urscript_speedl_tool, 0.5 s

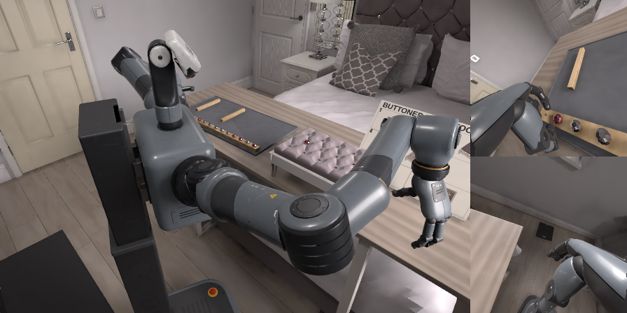R 406 524 513, -16 89 42, 34 45 -83, 96, tips 17 -13 122, 29 102 125, 6 107 124, -18 107 121. L -300 712 1514, -1 100 0, 9 0 -100, 15, tips 17 -25 108, 26 -68 109, 6 -44 75, -13 -40 66. Base. Camera 767, -1 56 83, 100 2 0

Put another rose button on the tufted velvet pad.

speedl(in_tool([0.000, 0.000, 0.000, 0.00, 0.00, 0.00]), a=5) # right
rq_move(0) # right
set_thumb([0.000, 0.000, 0.000]) # right
set_index([0.000, 0.000, 0.000]) # right
set_middle([0.000, 0.000, 0.000]) # right
set_ring([0.000, 0.000, 0.000]) # right
speedl(in_tool([0.006, -0.004, 0.022, -0.01, 0.00, -0.01]), a=5) # left
rq_move(215) # left
set_thumb([0.000, 0.000, 0.000]) # left
set_index([0.000, 0.000, 0.000]) # left
set_middle([0.000, 0.000, 0.000]) # left
set_ring([0.000, 0.000, 0.000]) # left
set_base([0.000, 0.000, 0.000])
